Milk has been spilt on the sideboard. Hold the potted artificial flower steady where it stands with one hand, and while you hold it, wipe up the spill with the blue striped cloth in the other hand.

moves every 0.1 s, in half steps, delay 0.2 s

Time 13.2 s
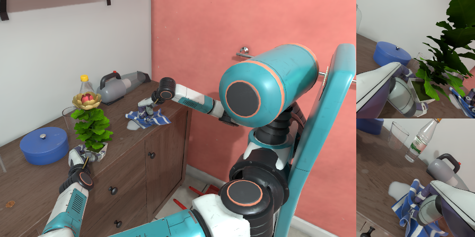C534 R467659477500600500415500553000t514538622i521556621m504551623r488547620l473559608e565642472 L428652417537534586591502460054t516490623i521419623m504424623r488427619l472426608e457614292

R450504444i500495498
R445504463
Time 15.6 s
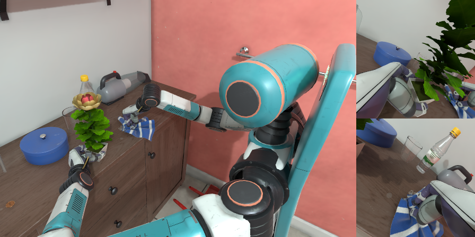C534 R452659465500600500415500553000t516541622i521553620m503548623r488547620l472553607e549643464 L428652417537534586592502460054t515490623i521419623m505423624r488427620l472426608e457613292

R491504560
R511502567
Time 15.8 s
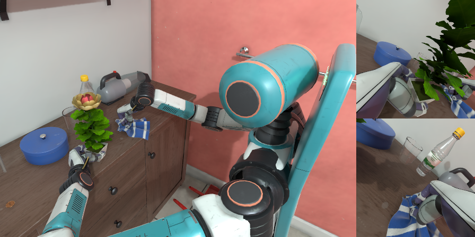C534 R448659469500600500415501553000t516541622i521553620m503548623r488547620l473552607e546641463 L428652417537534586592502460054t515490623i521419623m505423624r488427620l472426608e457613292

R525504566t506538475l500499500
R538504561
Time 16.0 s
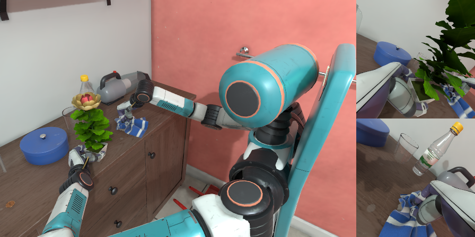C534 R449659476500600500415500553000t516541622i521553620m503548623r488547620l473551606e547639465 L428652417537534586591502460054t515490623i521419623m505423624r488427620l472426608e457613292

R547504556
R545504543l500499500
